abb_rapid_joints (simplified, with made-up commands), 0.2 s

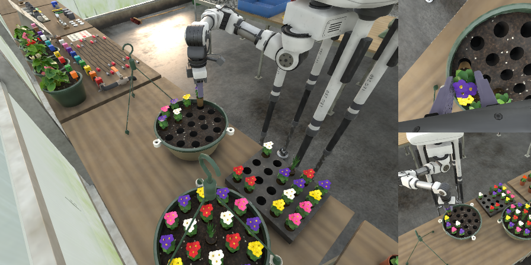R joints 64 103 -74 115 -70 98 -111, 654 -29 1045, -1 0 -100, 26 97 0, 33. Torso joints 632. Base. Camera 910 635 1557, -23 -64 -73, -92 39 -5
MoveAbsJ [64.2,103.5,-74.1,115.3,-70.4,98.3,-110.6], v10, fine, tool0;
g_MoveTo 33.4;
Set_torso [632.4];
Set_base [0.0,0.0,0.0];

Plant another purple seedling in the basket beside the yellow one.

MoveAbsJ [64.4,102.0,-76.1,116.7,-72.6,96.8,-110.2], v100, fine, tool0;
g_MoveTo 32.9;
Set_base [-0.2,0.0,0.0];
